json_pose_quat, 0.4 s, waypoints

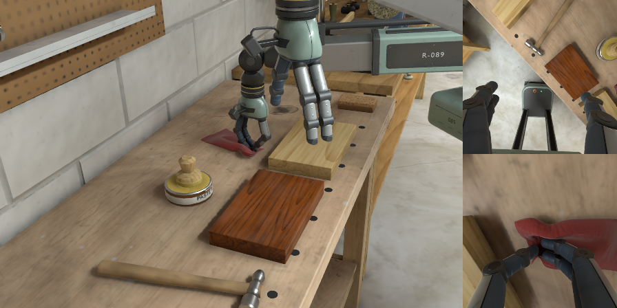R 548 -479 16, 2 -3 -100, 50 -86 4, 4, tips 0 -11 143, 12 10 145, -12 11 144. L 658 -6 314, 0 0 -100, 0 -100 0, 126, tips 0 75 145, 12 -74 147, -12 -74 147. Camera 969 613 615, -28 -84 -47, -94 34 -5
{"right": {"position": [0.548, -0.479, 0.016], "rotation": [0.019, 0.965, 0.260, 0.006], "gripper": 0.004, "thumb": [0.000, -0.011, 0.143], "index": [0.012, 0.010, 0.145], "middle": [-0.012, 0.011, 0.144]}, "left": {"position": [0.658, -0.006, 0.314], "rotation": [0.000, -1.000, 0.000, 0.000], "gripper": 0.126, "thumb": [0.000, 0.075, 0.145], "index": [0.012, -0.074, 0.147], "middle": [-0.012, -0.074, 0.147]}}

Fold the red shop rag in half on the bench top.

{"right": {"position": [0.549, -0.480, 0.026], "rotation": [0.018, 0.966, 0.259, 0.006], "gripper": 0.056, "thumb": [0.000, -0.040, 0.146], "index": [0.012, 0.038, 0.147], "middle": [-0.012, 0.039, 0.147]}, "left": {"position": [0.659, -0.006, 0.314]}}
